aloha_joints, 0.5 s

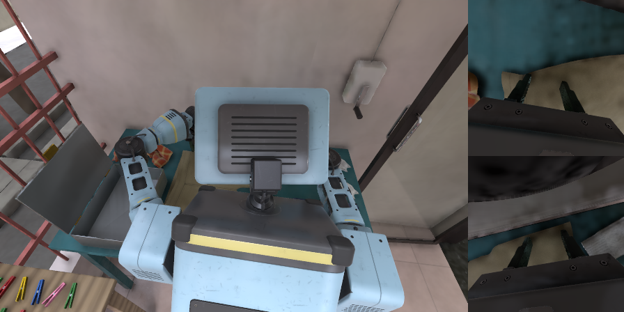R joints 126 -1 -93 38 82 -76 40, 737 -42 747, 26 1 -97, 1 -100 -1, 58. L joints 129 42 -95 78 92 -86 36, 630 296 746, 1 0 -100, 0 -100 0, 58. Torso joints 232. Base. Camera -133 31 1569, 67 8 -74, 14 -99 2
[2.250, 0.728, -1.659, 1.355, 1.600, -1.501, 0.625, 0.53, 2.205, -0.022, -1.620, 0.665, 1.434, -1.320, 0.705, 0.53, 0.232, 0.000, 0.000, 0.000]

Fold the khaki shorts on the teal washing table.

[2.223, 0.732, -1.662, 1.375, 1.583, -1.478, 0.642, 0.53, 2.180, -0.018, -1.623, 0.674, 1.418, -1.300, 0.715, 0.53, 0.232, 0.000, 0.000, 0.000]
